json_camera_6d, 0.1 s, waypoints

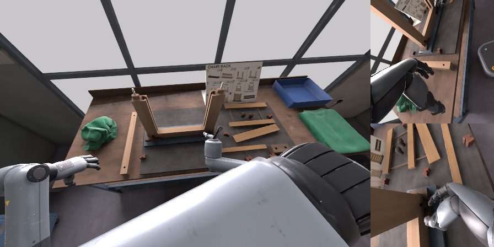R 136 73 755, -37 -35 86, 73 46 50, 15, tips 17 25 123, 25 68 125, 6 43 75, -13 41 66. L -434 222 536, -22 61 76, -59 54 -60, 80, tips 17 1 123, 28 -94 125, 6 -95 125, -17 -95 121. Base. Head -24 55. Camera 743, 0 -57 -82
{"right": {"position": [0.136, 0.073, 0.755], "rotation": [0.574, -0.814, -0.089, 0.731, 0.460, 0.505], "gripper": 0.015, "thumb": [0.017, 0.025, 0.123], "index": [0.025, 0.068, 0.125], "middle": [0.006, 0.043, 0.075], "ring": [-0.013, 0.041, 0.066]}, "left": {"position": [-0.434, 0.222, 0.536], "rotation": [0.775, 0.584, -0.243, -0.593, 0.538, -0.598], "gripper": 0.080, "thumb": [0.017, 0.001, 0.123], "index": [0.028, -0.094, 0.125], "middle": [0.006, -0.095, 0.125], "ring": [-0.017, -0.095, 0.121]}, "base": [0.000, 0.000, 0.000], "head": [-0.418, 0.960]}

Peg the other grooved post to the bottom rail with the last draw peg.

{"right": {"position": [0.134, 0.065, 0.760], "rotation": [0.574, -0.814, -0.090, 0.731, 0.459, 0.505], "gripper": 0.015, "thumb": [0.017, 0.024, 0.124], "index": [0.025, 0.069, 0.125], "middle": [0.006, 0.044, 0.074], "ring": [-0.013, 0.041, 0.066]}, "left": {"position": [-0.434, 0.222, 0.536], "rotation": [0.775, 0.583, -0.243, -0.593, 0.538, -0.598], "gripper": 0.080, "thumb": [0.017, 0.001, 0.123], "index": [0.028, -0.094, 0.125], "middle": [0.006, -0.095, 0.125], "ring": [-0.017, -0.095, 0.121]}, "base": [0.000, 0.000, 0.000], "head": [-0.411, 0.956]}
